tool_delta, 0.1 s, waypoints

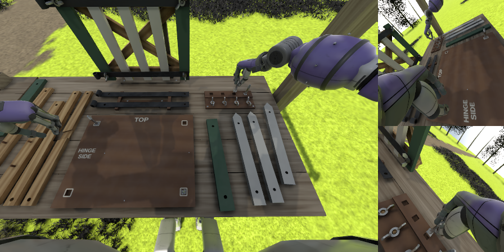R 237 418 477, 0 100 0, -39 0 92, 0, tips 15 40 124, 24 55 126, 6 55 126, -10 41 61. L -430 342 174, 0 100 0, -87 0 -50, 20, tips 15 -29 124, 24 -64 125, 7 -65 125, -10 -40 66. Base. Head 0 60. Camera 1333, 0 87 50, 100 0 0

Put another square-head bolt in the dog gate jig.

R568485446497492499499t501506499i499498500m500496498r500500499 L500500500500500500501i500499500m500498500r500500500 B500500500 E500499
